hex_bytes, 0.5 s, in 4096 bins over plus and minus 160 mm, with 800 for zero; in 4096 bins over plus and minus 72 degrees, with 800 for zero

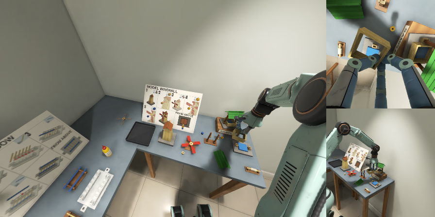R 473 549 378, -2 100 0, 48 1 88, 1, tips 0 -10 147, 6 5 145, -6 5 146. Base. Camera 702, 0 69 72, 100 0 0

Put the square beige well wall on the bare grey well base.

50E920B868007FF6E7FFF80080080080F7FD80D800800800800800800
